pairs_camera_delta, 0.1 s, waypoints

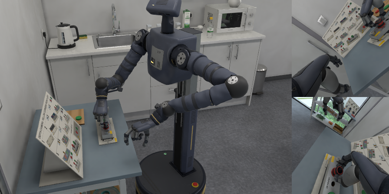R -225 148 1460, 2 88 47, 0 47 -88, 21, tips 15 27 124, 24 63 126, 6 62 125, -10 43 56, -22 42 50. L -47 215 1234, -23 95 23, 95 17 24, 66, tips 15 -6 125, 24 -87 125, 7 -87 125, -10 -40 66, -21 -39 59. Base. Camera 897, -2 -88 -48

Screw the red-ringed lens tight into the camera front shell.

R: rotation rx=+0.2 ry=+3.7 rz=+2.1 grip=-14 thumb thumb_x=+4 thumb_y=+20 thumb_z=-6 index index_x=-2 index_y=-12 index_z=-4 middle middle_x=+0 middle_y=-6 middle_z=-2 ring ring_x=+0 ring_y=+0 ring_z=+0 little little_x=+1 little_y=-1 little_z=+1 | L: position x=+1 y=+0 z=+0 rotation rx=+0.0 ry=+0.0 rz=+0.0 grip=+1 thumb thumb_x=+0 thumb_y=+0 thumb_z=+0 index index_x=+0 index_y=+1 index_z=+0 middle middle_x=+0 middle_y=+0 middle_z=+0 ring ring_x=+0 ring_y=+0 ring_z=+0 little little_x=+0 little_y=+0 little_z=+0 | base forward=+0 left=+0 turn_left=+0.0
